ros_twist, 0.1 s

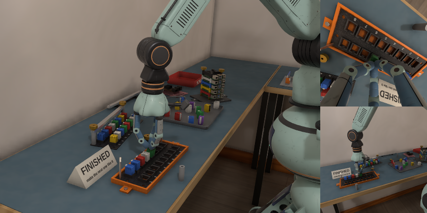R 345 358 57, 1 1 -100, -1 100 1, 0, tips 0 -6 147, 8 5 148, -7 5 148. Base. Camera -42 1104 465, 41 -85 -34, -89 -45 5

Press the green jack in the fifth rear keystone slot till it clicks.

twist: {linear: {x: 0.003, y: -0.001, z: -0.041}, angular: {x: 0.00, y: 0.00, z: 0.00}}
gripper: {position: 0.000}
thumb: {thumb_x: 0.000, thumb_y: 0.104, thumb_z: -0.046}
index: {index_x: -0.125, index_y: -0.070, index_z: -0.073}
middle: {middle_x: 0.122, middle_y: -0.070, middle_z: -0.072}
cmd_vel: {linear: {x: 0.000, y: 0.000}, angular: {z: 0.00}}
